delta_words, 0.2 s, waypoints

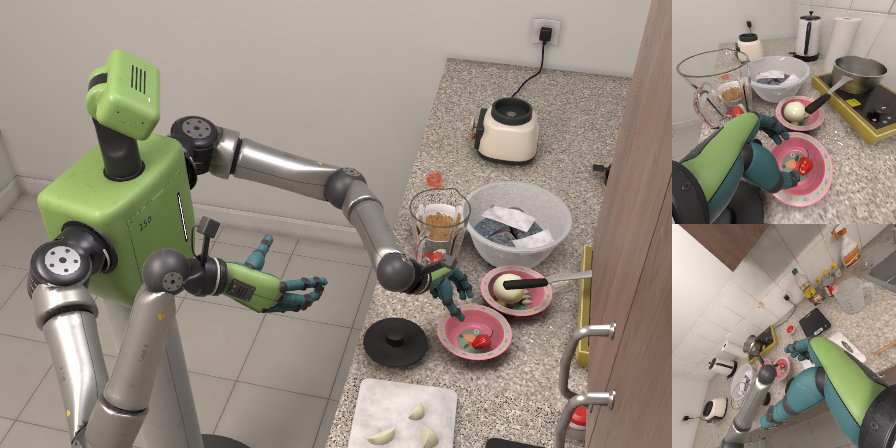R -90 948 1003, 51 29 81, 74 32 -58, 96, tips 15 -12 123, 21 106 124, 4 106 125, -13 107 122, -28 104 102. L 238 1264 1204, 54 82 -18, -28 -3 -96, 50, tips 15 -14 125, 24 -79 125, 6 -80 125, -10 -40 66, -21 -39 60. Camera 1388, -1 65 76, 100 2 0

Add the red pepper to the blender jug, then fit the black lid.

R right 0 tipaway 0 L right 15 down 33 near 2 tipaway 3 ccw 3 tipleft 2 open 1t500500500i500500500m500500500r500500500l500500500
